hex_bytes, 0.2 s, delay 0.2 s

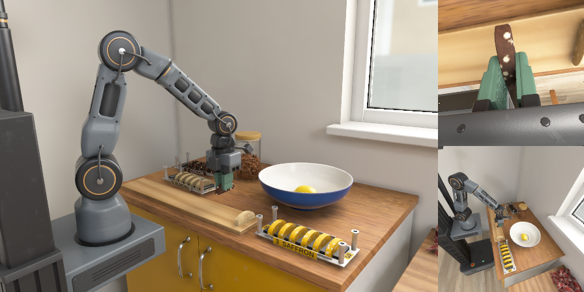R 3 368 990, 0 100 -1, 74 0 -67, 13. Base. Camera 1362, -1 24 97, 100 3 0

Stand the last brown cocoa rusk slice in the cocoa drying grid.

92E5F07FF7F68047D1E11800800800
